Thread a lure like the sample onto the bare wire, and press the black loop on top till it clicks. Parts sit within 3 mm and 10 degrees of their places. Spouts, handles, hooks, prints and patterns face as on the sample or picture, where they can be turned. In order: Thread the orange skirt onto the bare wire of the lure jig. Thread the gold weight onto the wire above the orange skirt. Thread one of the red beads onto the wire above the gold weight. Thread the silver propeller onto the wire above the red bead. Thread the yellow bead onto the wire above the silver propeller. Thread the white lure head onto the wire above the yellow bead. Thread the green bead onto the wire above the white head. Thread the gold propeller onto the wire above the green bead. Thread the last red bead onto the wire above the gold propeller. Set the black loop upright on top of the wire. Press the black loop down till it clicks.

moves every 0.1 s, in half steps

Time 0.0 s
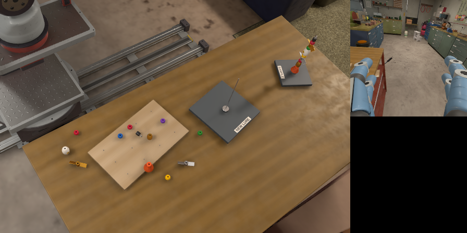C559 R364682363543520412413485454126t518426647i518574647m482574647r482426647e375588447

hold
R504500498503498500500t500504500i500496500m500496500r500504500
R514502495504496501500t500507500i500493500m500493500r500507500
R531504488508490499500t500510500i500491500m500491500r500509500
R548506481514484498500t500510500i500490500m500490500r500510500
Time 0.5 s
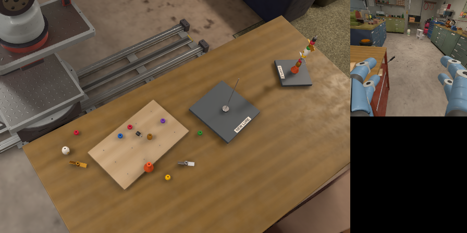C559 R368682361547523415415488449114t518435647i518565647m482565647r482435647e376588447

R567508472521480498500t500508500i500490500m500490500r500510500
R579510469526476499500t500506500i500489500m500489500r500511500
R591510467529474501500t500505500i500489500m500489500r500511500
R595508467529474504500t500506500i500489500m500489500r500511500
R601504469528476505500t500507500i500489500m500489500r500511500
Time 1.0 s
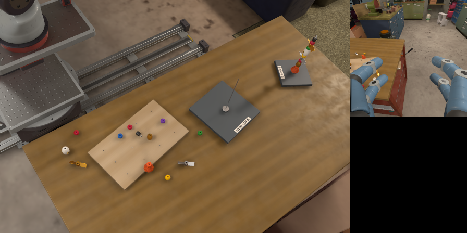C559 R389685354563541434427501432086t518446647i518548647m482548647r482452647e384587445

R604502472527478507500t500507500i500489500m500489500r500511500
R610498474526480512500t500508500i500489500m500489500r500511500
R614494476524482515500t500508500i500489500m500489500r500511500
R614488476519484514500t500509500i500489500m500489500r500511500
R614482479517486515500t500508500i500488500m500488500r500512500
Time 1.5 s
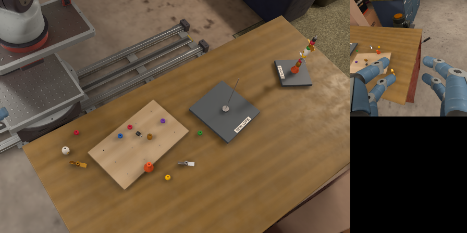C559 R417684347566560455438510422057t518459647i518532647m482532647r482468647e392586445

R613476483512490514500t500509500i500494500m500494500r500506500
R613470488508492513500t500510499i500494499m500494499r500506499
R610466491503494512500t500511500
R608464494500496510500t500504500i500498500m500498500r500502500
R607458498497498508500t500506498i500488497m500488497r500512497
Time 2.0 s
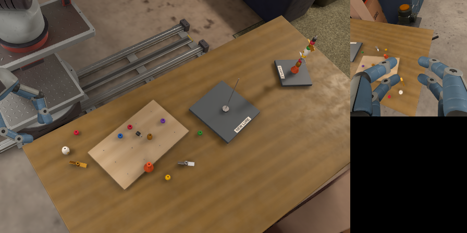C559 R445677344561569461441507419037t518472647i518525646m482525646r482475646e399585449

R605456502496498505500t500502500i500499500m500499500r500501500
R603452508494498501500i500499500m500499500r500501500
R601450511493498500500t500508498i500491497m500491497r500509497
R600446515492498497500t500501500i500502501m500502501r500498501
R598446519492498497500t500501500i500504501m500504501r500496501
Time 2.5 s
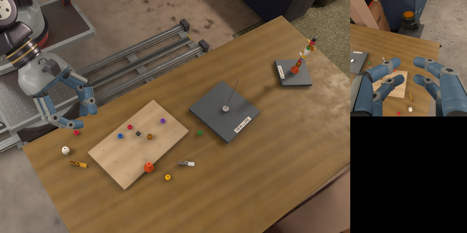C559 R468666345561568459442502418022t518478645i518516645m482516645r482484645e402585453

R594444524492500494500
R592442527491500491500
R590442533493498490500
R587440536493498490500
R580442536493498490500
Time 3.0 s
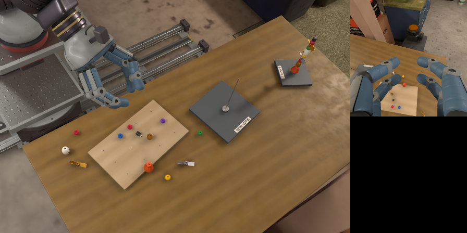C559 R491651352565561455443500418030t518477646i518523646m482523646r482477646e403584456

R573448533493498490500
R556460525494498491500
R537472517
R519486508498500496500
hold
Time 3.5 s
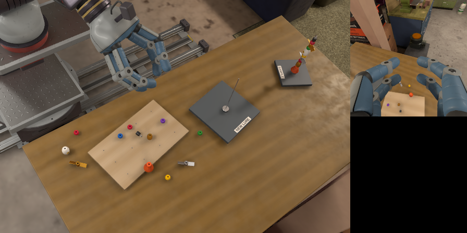C559 R504642357569555452443500418030t518477646i518523646m482523646r482477646e403584458

hold
hold
hold
R500504500
R501512498e501510498
R501520498e502520497
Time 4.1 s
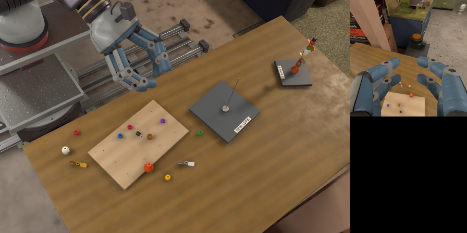C559 R504642357569555452443500418030t518477646i518523646m482523646r482477646e403585458

R501528498e501530498
R500532500e498536499
R501542498e500542497
R500548500e500544497
R500554500e502544497
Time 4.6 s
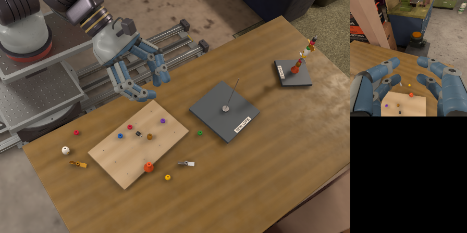C559 R505652357569555452443500418030t518477646i518523646m482523646r482477646e403594457

R500556500e502544497
R498550499e501544498
R497542500e500544500
R500542500e500544500
R500544500e501544498
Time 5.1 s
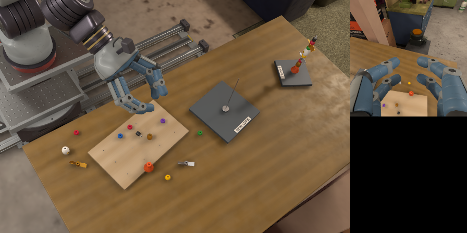C559 R505664357569555452443500418030t518477646i518523646m482523646r482477646e403605457

R500546500e501544498
R499544502e500544500
R500546500e500544500
R500544500e500544500
R500544500e500544500
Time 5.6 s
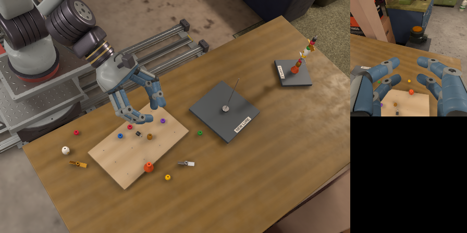C559 R505676357569555452443500418030t518477646i518523646m482523646r482477646e403616456

R499544502e500544500
R499544502e500544500
R500544500e500544500
R500542500e500544500
R500542500e500544500
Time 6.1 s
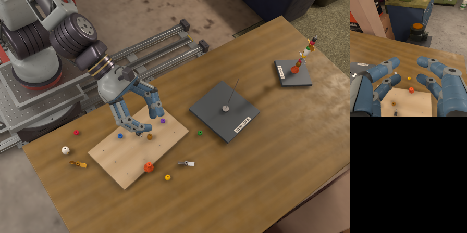C559 R504685357569555452443500418030t518477646i518523646m482523646r482477646e403627457

R499542502e499544502
R499546502e500544500
R499546502e500544500
R500544500e500544500
R500544500e500544500
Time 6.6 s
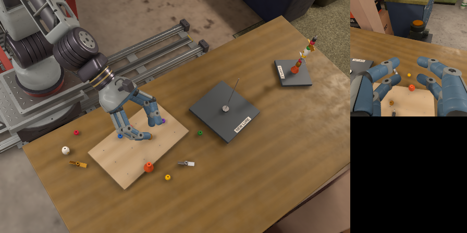C559 R504696357569555452443500418030t518477646i518523646m482523646r482477646e403638457

R500542500e500544500
R500544500e500544500
R500540500e500544500
R500542500e500544500
R499540502e499544502
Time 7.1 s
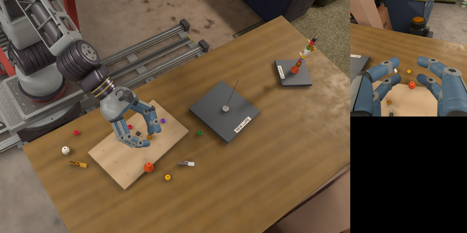C559 R504708357569555452443500418030t518477646i518523646m482523646r482477646e403649457

R499546502e500544500
R499544502e500544500
R500544500e500544500
R500542500e500544500
R500544500e500544500
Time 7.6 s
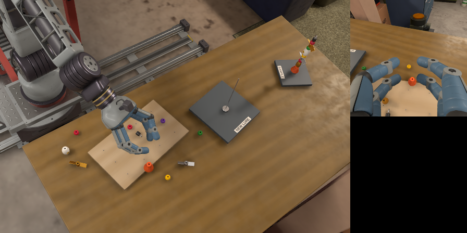C559 R504719357569555452443500418030t518477646i518523646m482523646r482477646e403660457

R500542500e500544500
R500540500e500544500
R501532498e499544502
R501526498e500538500
R500516497e500524500
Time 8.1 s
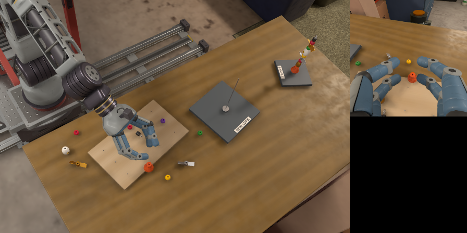C559 R504728357569555452443500418030t518477646i518523646m482523646r482477646e403670458

R500508500e500510500
R500502500
hold
hold
hold
R505510494t500501500i500498500m500498500r500502500
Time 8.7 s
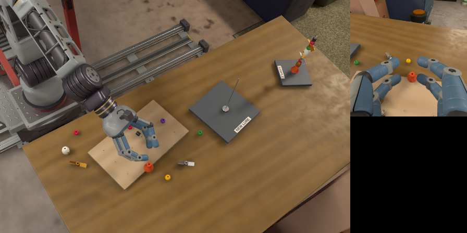C559 R504729357569555452443500418030t518477646i518523646m482523646r482477646e403672458

R509522487t500504500i500496500m500496500r500504500
R516536477
R520544472t500504500i500496500m500496500r500504500
R515542479502498501500t500504500i500496500m500496500r500504500
R507532490i500496500m500496500r500504500
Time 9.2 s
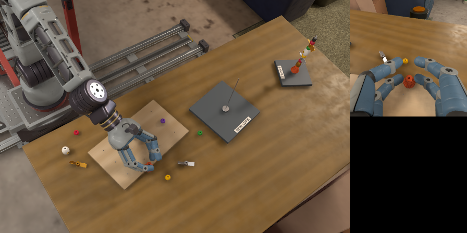C559 R508738352569555453444500417019t518483646i518517646m482517646r482483646e408672451

R501516498500500500500t500504500i500496500m500496500r500504500
Ri500496500m500496500r500504500
R500500500t500504500i500496500m500496500r500504500
Ri500496500m500496500r500504500
Rt500504500i500496500m500501500r500499500
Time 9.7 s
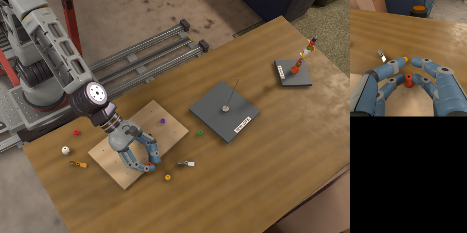C559 R508739352569555453444500417008t518488646i518512646m482514647r482486647e409672450

Rt500504501i500496501m500501500r500499500
Ri500496501
Rt500504500i500495500
Rt500501499i500497498m500498499r500502499
Rt500505498i500493496m500492497r500508497
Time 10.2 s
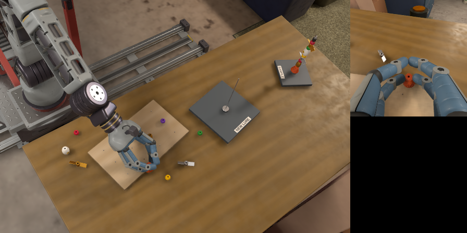C559 R508739352569555453444500417000t518492646i518507646m482514646r482486646e409672450

Rt500501500i500498500m500498500r500502500
Rt500500501i500499500m500499500r500501500
Rt500502499i500496499m500496499r500504499
Rt500505497i500492496m500492497r500508497
Rt500509495i500487493m500486494r500514494
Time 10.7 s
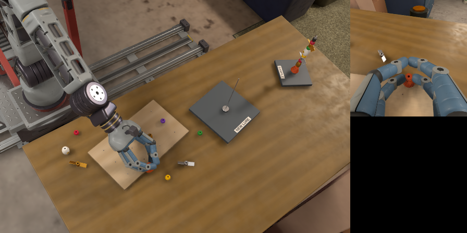C559 R508739352569555453444500417000t518493646i518505646m482513646r482487646e409672450

Rt500502499i500496498m500495498r500504498
R500494500i500497499m500497499
R500484500t500501499i500498499
R504466505
R512448514
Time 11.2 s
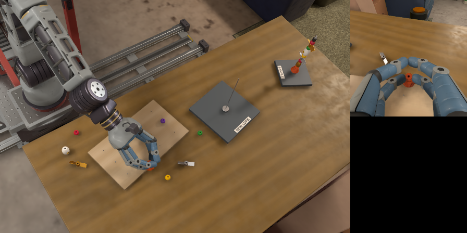C559 R508735352569555453444500417000t518493646i518506646m482513646r482487646e408672451

R526436529
R543430546500498500500
R555428560
R560430568i500496499
R560430568501498498500
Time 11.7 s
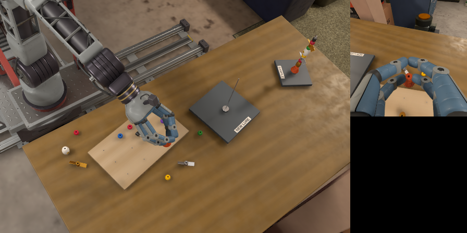C559 R520717365569555453444500417000t518492646i518506646m482513646r482487646e406672455

R560430568
R559430565t500503499
R559430565500498500500
R561432566
R561438569i500497498
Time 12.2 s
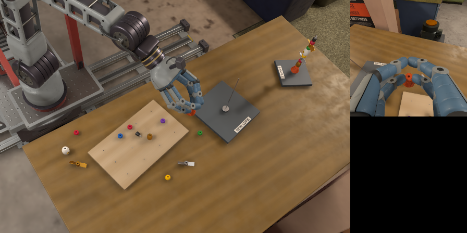C559 R534701379570555454445500416000t518492646i518505646m482513646r482487646e409672456

R563448570500498500500
R563458573
R568472576
R571482579500498500500
R568494576
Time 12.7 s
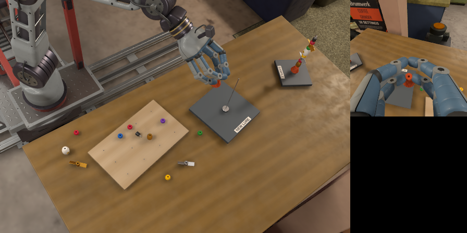C559 R553692399570555455446500416000t518493646i518506646m482513646r482487646e418673455

R561500569
R549504555501498498500
R535506537
R518502520
R509502509500498500500
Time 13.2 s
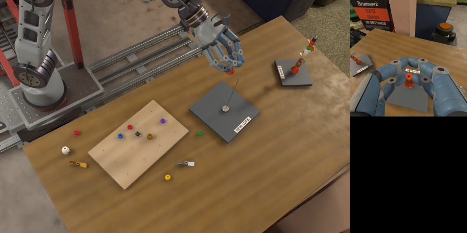C559 R562692410571555456447500415000t518493646i518506646m482513646r482487646e427675455

hold
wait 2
Rt500502500i500497499
R502500497
R506500495t500502499
R509500494
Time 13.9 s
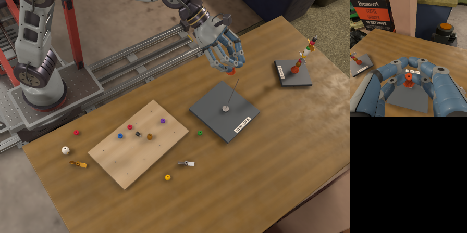C559 R563692409571555456447500415000t518493646i518506646m482513646r482487646e427675455

R509502494
R509502494
R510502493
R510500493
R510502493
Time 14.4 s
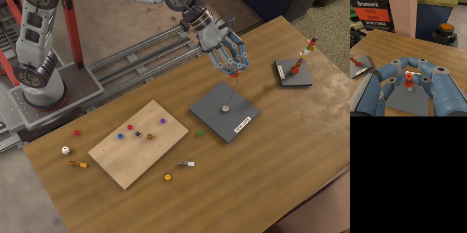C559 R565693407571555456447500415000t518493646i518506646m482513646r482487646e430676454

R509502494
R509502494
R510500493
R510502493
R507504493
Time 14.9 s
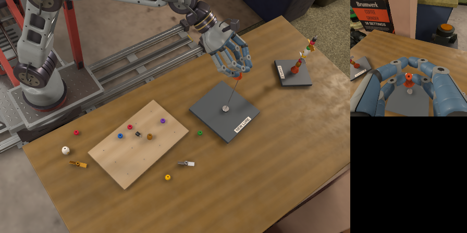C559 R568693406571555456447500415000t518493646i518506646m482513646r482487646e433677453

R505504496
R502508497
R501510498
R500512500
R500510500
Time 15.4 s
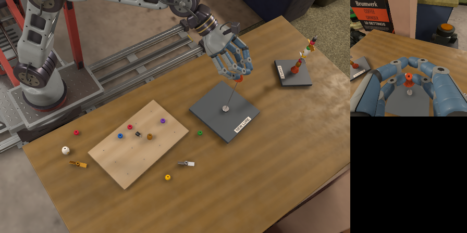C559 R568695405571555456447500415000t518493646i518506646m482513646r482487646e433677453

R500498500
hold
hold
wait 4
R502498501
R500498503498502499500
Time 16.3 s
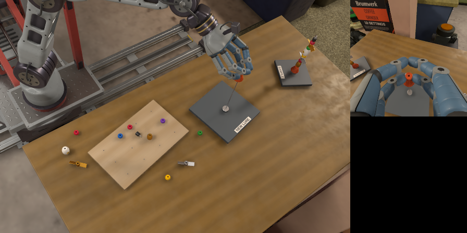C559 R568694405571555456447500415000t518493646i518506646m482513646r482488646e433677453

R500502503
R499506502
R500508500
R500508500
hold
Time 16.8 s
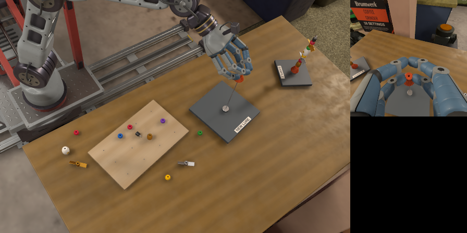C559 R569695405571554455446500416000t518493646i518506646m482513646r482488646e433677453

hold
hold
R500510500
R500522500
R500544500
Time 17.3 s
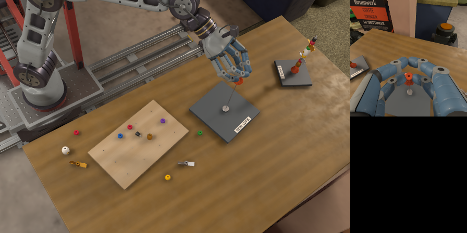C559 R569698405571554455446500416000t518493646i518506646m482513646r482488646e433677453

R500564500
R500584500
R500594500
R498598499
R497598500
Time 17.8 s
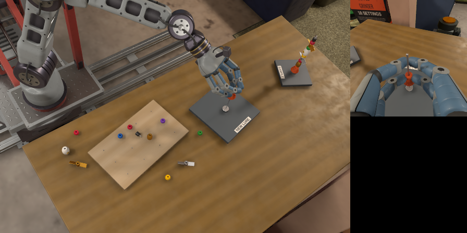C559 R569718405571554455447500415000t518493646i518506646m482512646r482488646e432677454

R499590502
R499578502
R500556500
R500534500
R500518500
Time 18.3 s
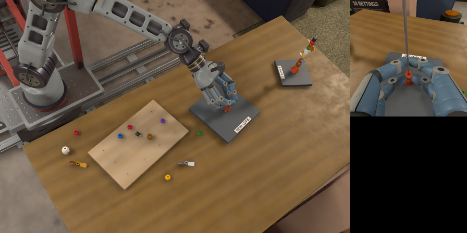C559 R569735406571554455447500415000t518493646i518506646m482512646r482488646e435677453

hold
hold
hold
Rt500501500i500498499m500498499r500501500
Rt500494500i500506500m500504500r500496500
Rt500486501i500515501m500510501r500490501
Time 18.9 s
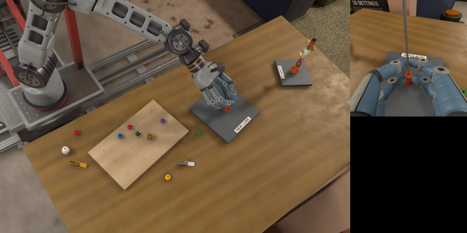C559 R569736406571554455447500415000t518491646i518507646m482512646r482487646e435677453

Rt500485501i500517501m500512501r500489501
hold
hold
hold
hold
R496496502
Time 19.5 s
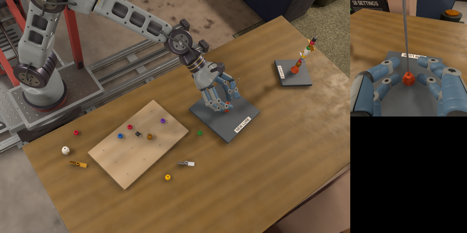C559 R569736406571554455447500415031t518476647i518524647m482524647r482477647e435677453

R491488506
R479472512
R465456521
R449442523
R437442512
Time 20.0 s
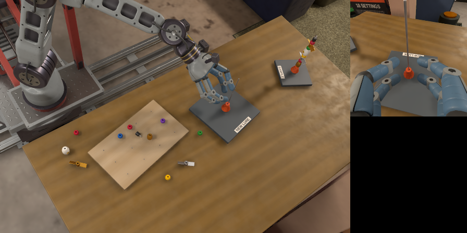C559 R562728409571554455447500415031t518476647i518524647m482524647r482476647e426675455

R425456488502496501500
R416476459500494503500
R410492440502494501500
R410498433500494500500
R409498432500492500500
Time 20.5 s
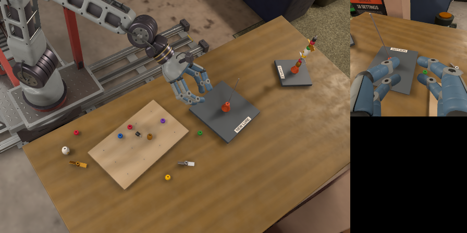C559 R541722400573555459450500413031t518476647i518524647m482524647r482476647e408672458

R409500432499492502500
R409500432499494502500
R412502431500494503500
R416510435502494501500
R427526445500494500500
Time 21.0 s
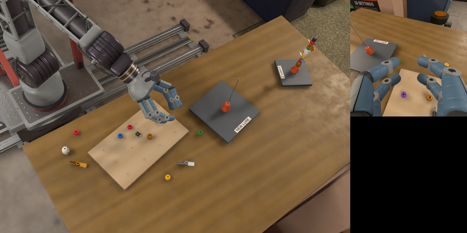C559 R518722384574556463456500410031t518476647i518524647m482524647r482476647e397672463

R440544457500494500500
R459558468
R475558480
R487546491
R494528495
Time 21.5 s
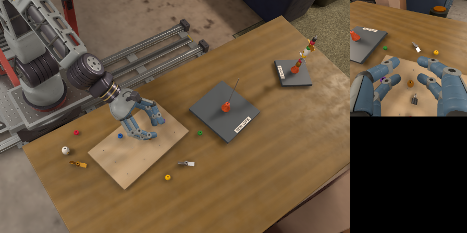C559 R508734377576556466458501409031t518476647i518524647m482524647r482476647e398672463

hold
hold
hold
hold
hold
R500512500t500505500i500496500m500496500r500504500
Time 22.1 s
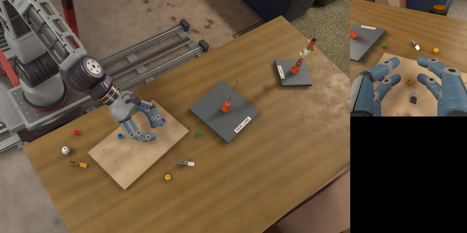C559 R508736377575556466458500409031t518476647i518524647m482524647r482476647e398672463

R501526498t500506500i500494500m500494500r500505500
R501536498t500506500m500494500r500505500
R500532497t500506500i500494500m500494500r500505500
R498520499t500506500i500494500m500494500r500505500
R500508500t500506500i500494500m500494500r500505500
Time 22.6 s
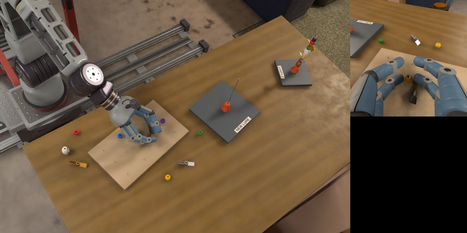C559 R508742376575556466458500409014t518486647i518516647m482516647r482483647e400672461

Rt500506500i500494500m500494500r500506500
Rt500506499i500494499m500499499r500501499
Rt500506500i500494500
Ri500494500r500500499
Rt500503500i500495500
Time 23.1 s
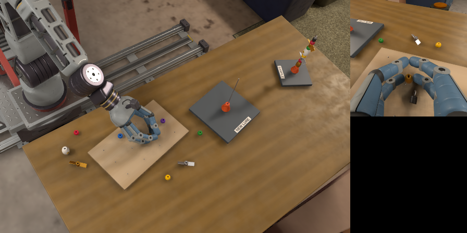C559 R508742377575556466458500409000t518494647i518508647m482515647r482484647e400672461

Rt500503498i500495497m500493498r500506498
hold
hold
hold
hold
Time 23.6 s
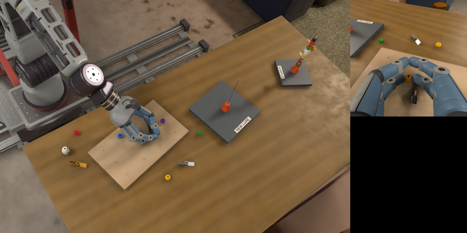C559 R508742377575556466458500409000t518495646i518507646m482514647r482485646e400672461

R500490500
R500476500
R508454506
R519436511500498500500
R539422521500496500500
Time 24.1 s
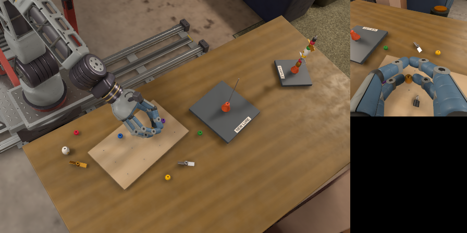C559 R511733378576556466459500409000t518495646i518507646m482514647r482485646e398672462

R553418529500496500500
R565416537500496500500
R566414538500496500500i500497498
R567414536500496500500
R566418535500496500500
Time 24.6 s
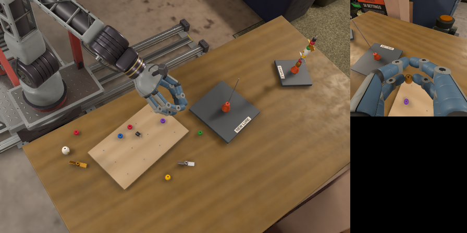C559 R527711386576557468462500408000t518495646i518508646m482514647r482485646e401672460

R566422538500496500500
R570430540501496498500i500496499
R576442542501494498500
R580456546
R585472549498494499500
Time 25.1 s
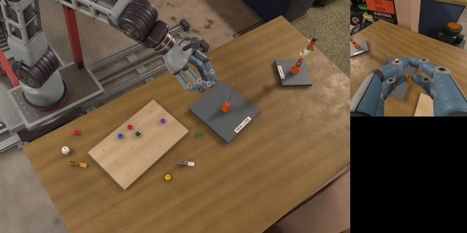C559 R543697395577557471465500406000t518495646i518508646m482514647r482485646e411672455

R587484550498494499500
R583496545500494500500
R574502541501496498500
R555504530501496498500
R535502520
